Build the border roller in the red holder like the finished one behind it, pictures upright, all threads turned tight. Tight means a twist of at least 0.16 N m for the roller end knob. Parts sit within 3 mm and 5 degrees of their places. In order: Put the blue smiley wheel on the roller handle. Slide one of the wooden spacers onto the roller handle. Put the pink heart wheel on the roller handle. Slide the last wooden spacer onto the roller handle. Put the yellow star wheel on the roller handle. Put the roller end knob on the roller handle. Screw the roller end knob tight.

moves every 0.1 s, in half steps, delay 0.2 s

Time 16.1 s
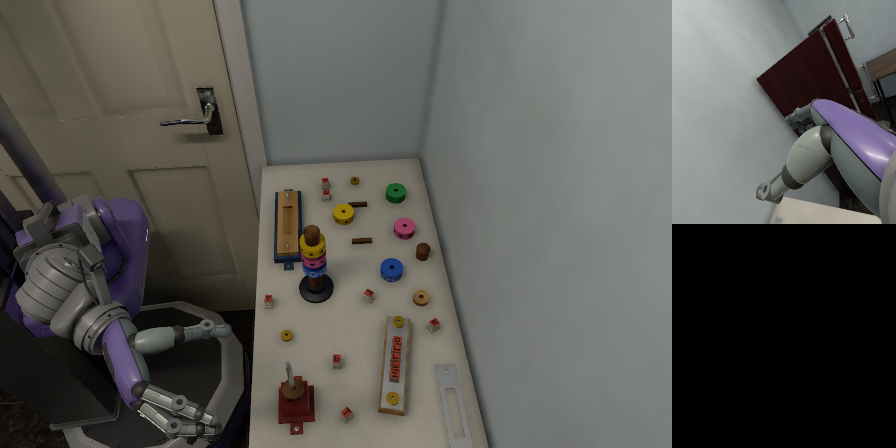C551 R465636306597524505507490401093t515490622i521603619m504605623r487605619l472601598e403645348

hold
R500496500
R500490500e500490500
R500478500e501478502
R501468502e500468500
R501458502e501458502
R498450501e500452500
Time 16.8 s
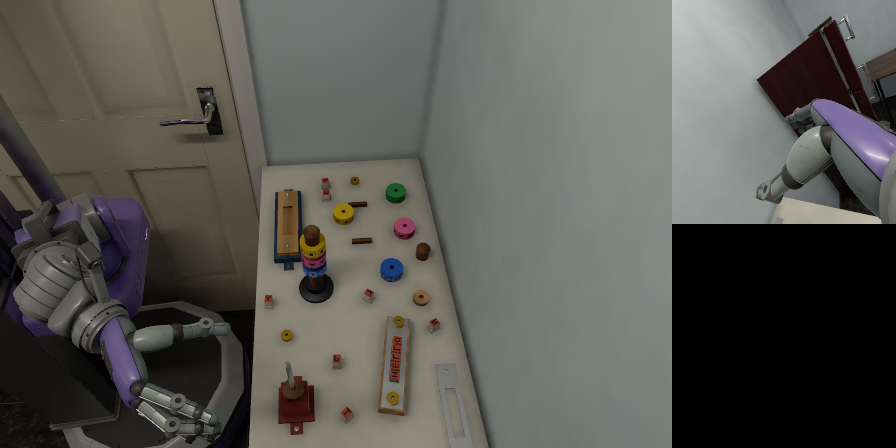C551 R465632306597524505507490401093t515490622i521603619m504605623r487605619l472601598e403641348

R498442501e500444500
R500438500e500440500
R501450502e502452499
R501456502e500458500
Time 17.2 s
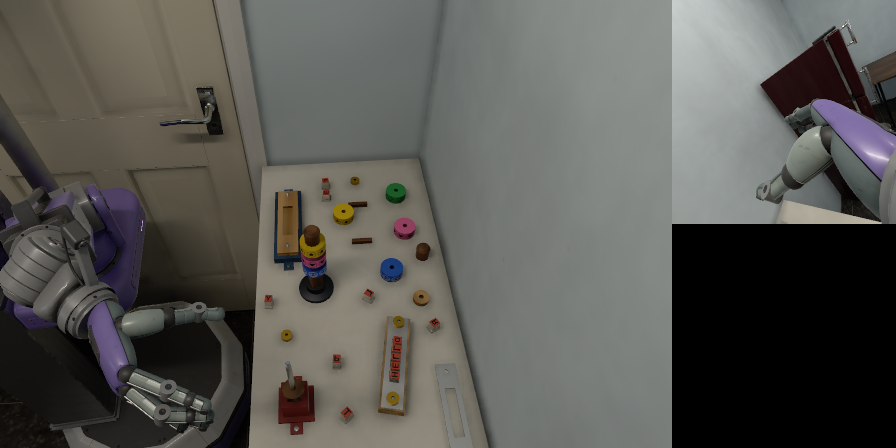C551 R465623306597524505507490401093t515490622i521603619m504605623r487605619l472601598e403630348

R501460502e501460502
R500456500e500456500
R500454500e500454500
R498448501e500450500
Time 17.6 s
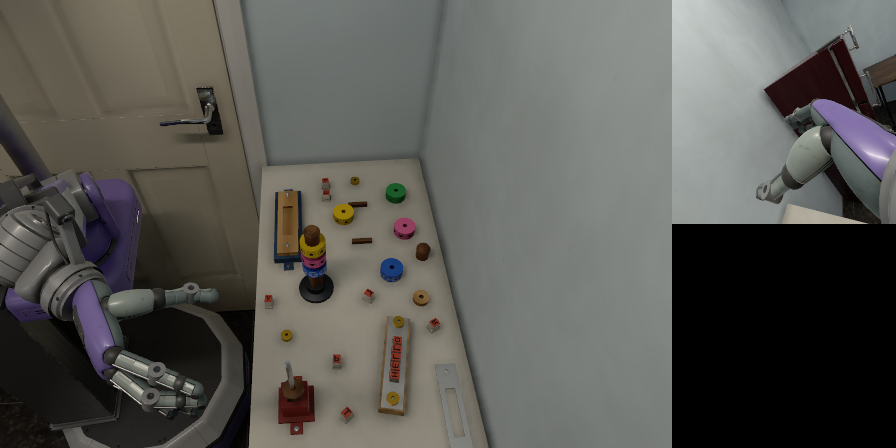C551 R465613306597524505507490401093t515490622i521603619m504605623r487605619l472601598e403622348

R498448501e500450500
R500450500e500450500
R501452502e500452500
R501448502e500450500
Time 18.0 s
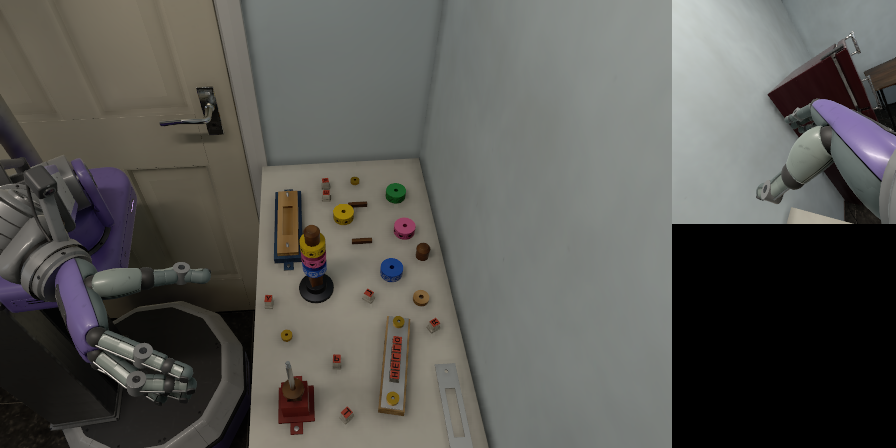C551 R465604306597524505507490401093t515490622i521603619m504605623r487605619l472601598e403612348

R501454502e500454500
R500454500e500454500
R500454500e500454500
R500450500e500450500
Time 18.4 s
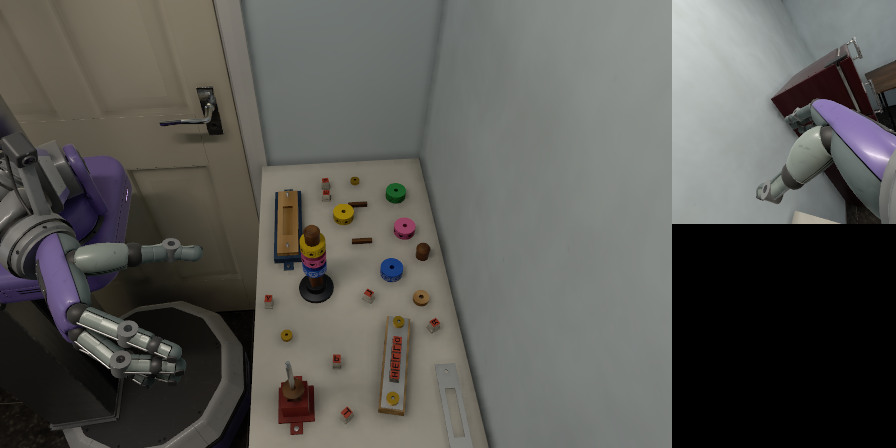C551 R465594306597524505507490401093t515490622i521603619m504605623r487605619l472601598e403602348

R501448502e500450500
R499456503e500458500
R498460501e498460501
R500464500e498462501
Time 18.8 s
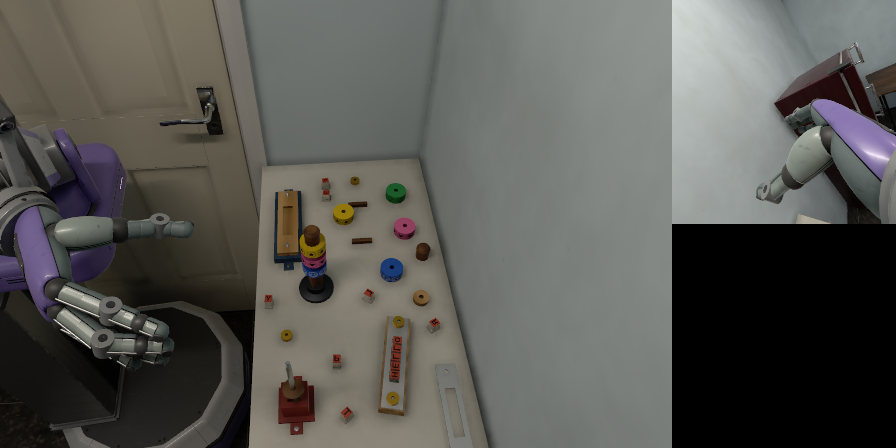C551 R465584306597524505507490401093t515490622i521603619m504605623r487605619l472601598e403593348

R500470500e500470500
R501480502e501480502
hold
hold
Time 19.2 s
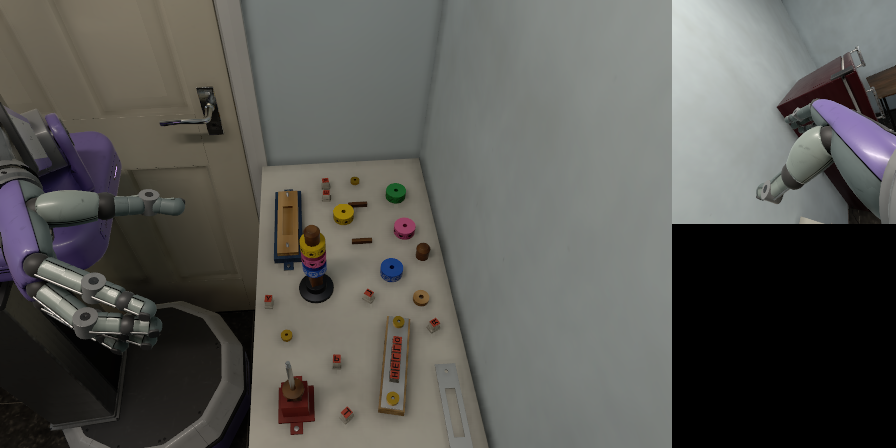C551 R465578306597524505507490401093t515490622i521603619m504605623r487605619l472601598e403587348

hold
hold
hold
B495500500
B482500500
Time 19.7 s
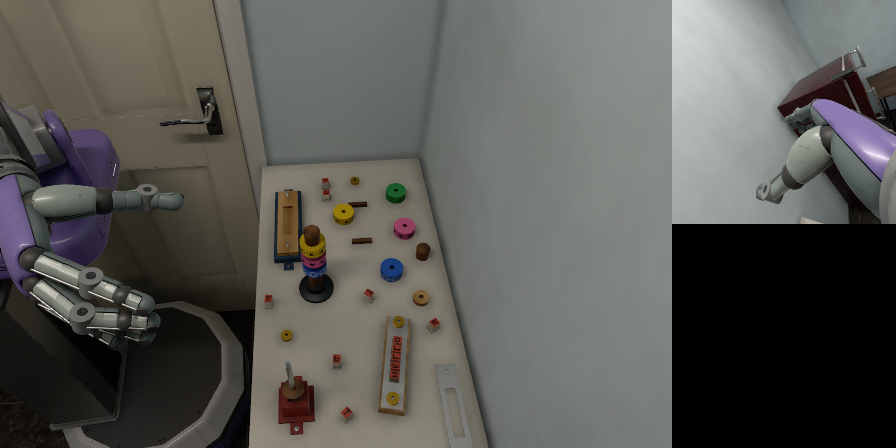C551 R465578306597524505507490401093t515490622i521603619m504605623r487605619l472601598e403587348

B469500500
B463500500
B469500500
B484500500
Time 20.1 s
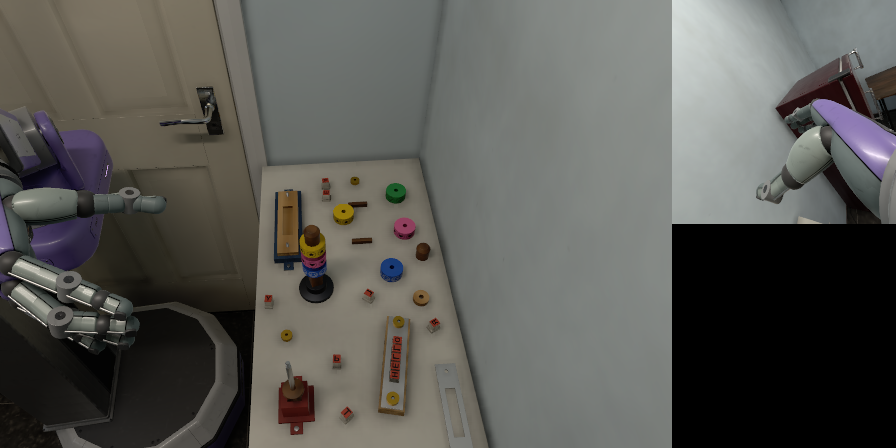C551 R456578305597524505507490401093t515490622i521603619m504605623r487605619l472601598e391587346

hold
hold
hold
hold
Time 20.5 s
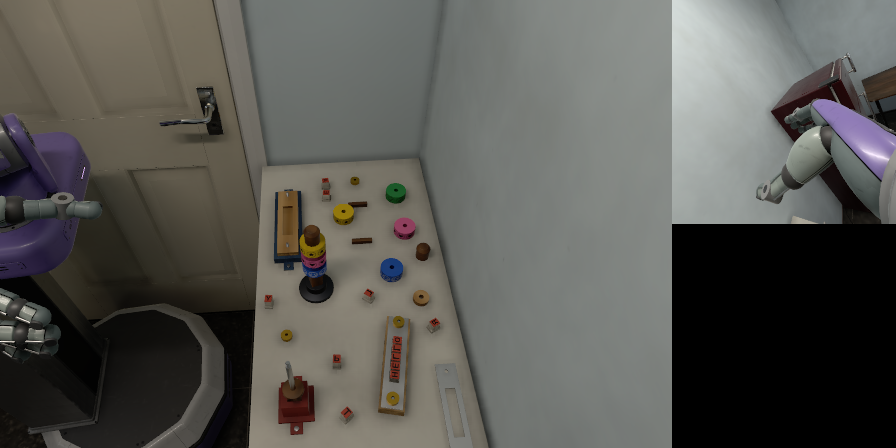C551 R450578304597524505507490401093t515490622i521603619m504605623r487605619l472602598e388587346

hold
hold
hold
hold
